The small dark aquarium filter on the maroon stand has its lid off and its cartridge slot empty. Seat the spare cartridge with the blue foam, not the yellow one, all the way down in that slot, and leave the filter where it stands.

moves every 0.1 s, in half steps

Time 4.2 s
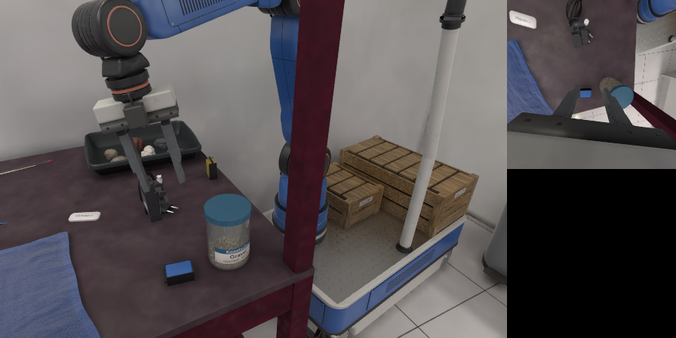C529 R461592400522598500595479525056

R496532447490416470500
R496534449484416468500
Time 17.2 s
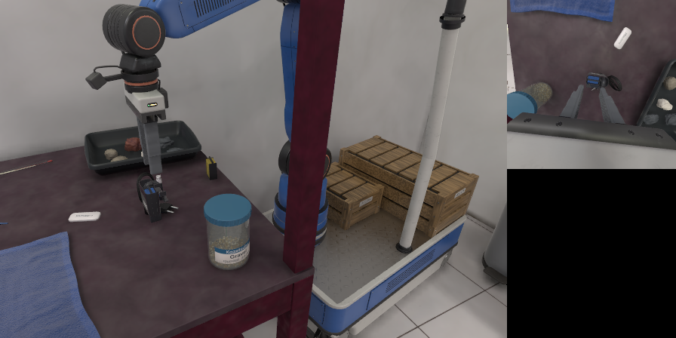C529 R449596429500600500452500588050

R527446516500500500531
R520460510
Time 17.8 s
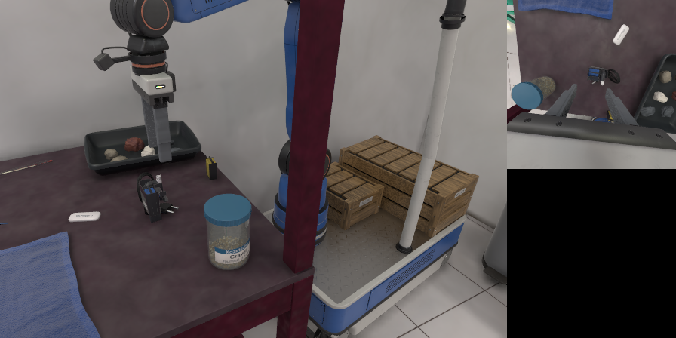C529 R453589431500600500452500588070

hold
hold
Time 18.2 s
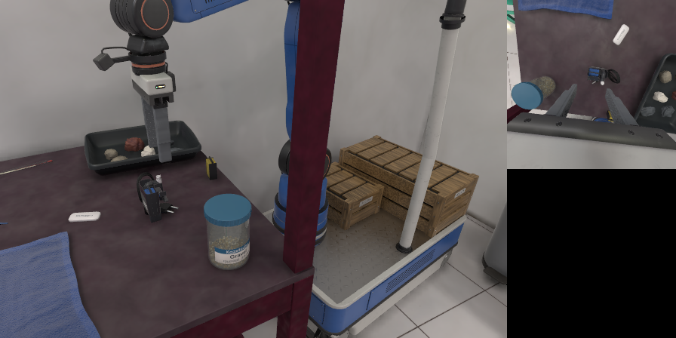C529 R453589431500600500452500588070

hold
hold
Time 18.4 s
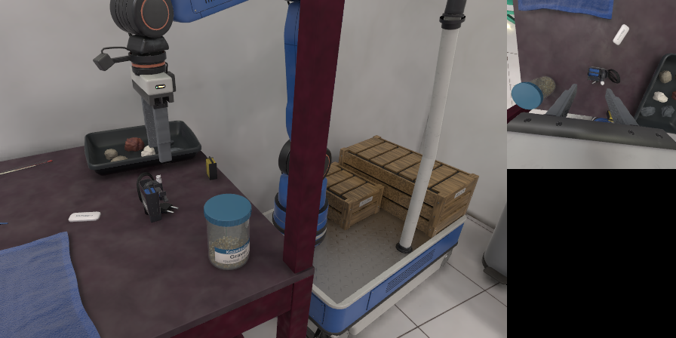C529 R453589431500600500452500588070

hold
hold
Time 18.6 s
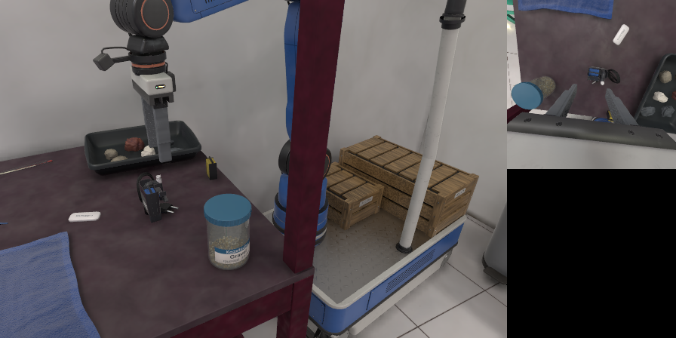C529 R453589431500600500452500588070

hold
hold
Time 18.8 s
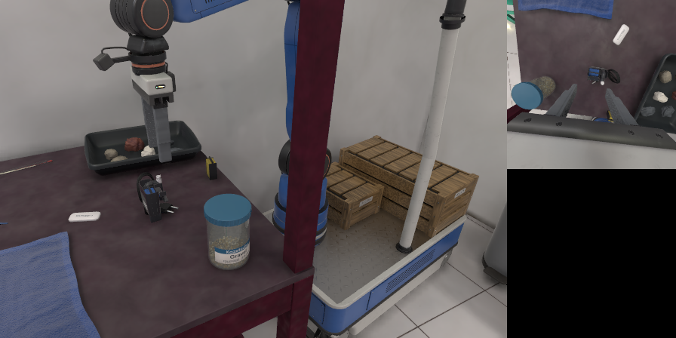C529 R453589431500600500452500588070

hold
hold
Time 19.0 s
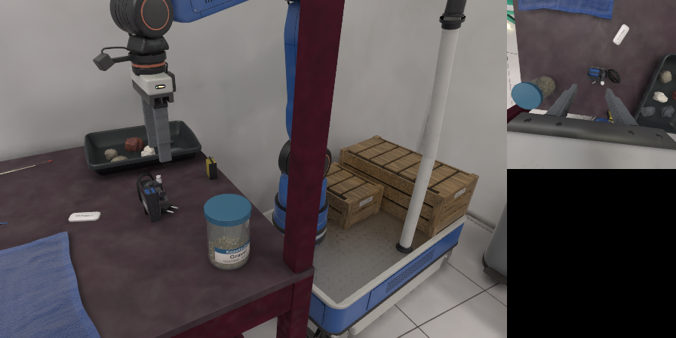C529 R453589431500600500452500588070

done
